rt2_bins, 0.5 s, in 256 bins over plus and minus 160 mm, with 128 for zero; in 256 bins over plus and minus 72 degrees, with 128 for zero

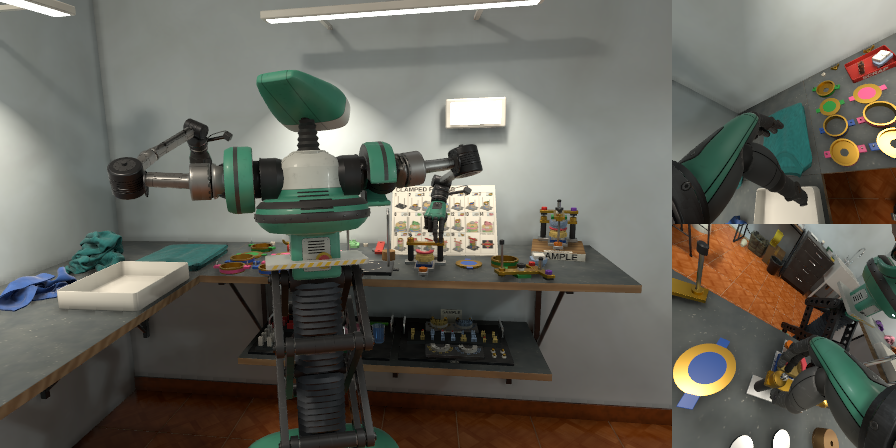R 316 -502 105, 0 1 -100, -87 50 0, 34, tips 15 23 124, 23 71 125, 6 71 125, -10 41 66, -22 39 60. L 398 332 336, 0 1 -100, -100 -1 0, 96, tips 15 12 123, 21 -106 124, 4 -106 125, -13 -107 122, -28 -104 102. Base. Camera -1461 141 523, 97 -14 -19, -15 -99 -3

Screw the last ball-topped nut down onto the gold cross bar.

0 128 127 128 128 128 127 200 128 133 128 128 122 128 128 124 128 128 128 128 128 128 128 128 128 128 128 128 128 0 128 128 128 128 128 128 128 128 128 128 128 128 128 128 128 128 128 128
